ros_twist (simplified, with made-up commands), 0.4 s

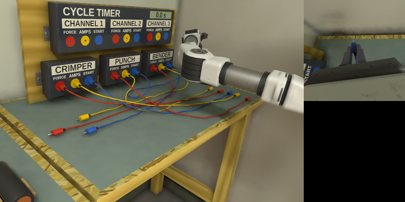R 666 -600 97, -9 -75 -66, -99 13 -1, 15. Base. Camera 474 673 378, 29 -88 -38, -93 -35 9

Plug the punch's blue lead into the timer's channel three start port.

twist: {linear: {x: 0.006, y: 0.031, z: 0.127}, angular: {x: -0.02, y: -0.01, z: 0.71}}
gripper: {position: 0.000}
cmd_vel: {linear: {x: 0.000, y: 0.000}, angular: {z: 0.000}}
